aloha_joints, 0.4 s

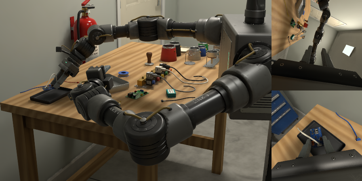R joints 87 29 -95 44 -40 13 -98, 822 -297 54, 59 37 -71, 51 -86 -2, 39. L joints 69 38 -72 96 -17 43 -9, 531 30 215, -18 -98 6, 17 3 99, 32. Torso joints 638. Base. Camera 318 1320 634, 9 -93 -35, -100 -9 -1
[1.205, 0.665, -1.255, 1.674, -0.290, 0.754, -0.160, 0.29, 1.520, 0.509, -1.654, 0.777, -0.700, 0.234, -1.716, 0.35, 0.638, 0.000, 0.000, 0.000]

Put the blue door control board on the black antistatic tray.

[1.205, 0.665, -1.254, 1.674, -0.290, 0.755, -0.160, 0.29, 1.510, 0.506, -1.655, 0.772, -0.687, 0.225, -1.718, 0.00, 0.638, 0.000, 0.000, 0.000]
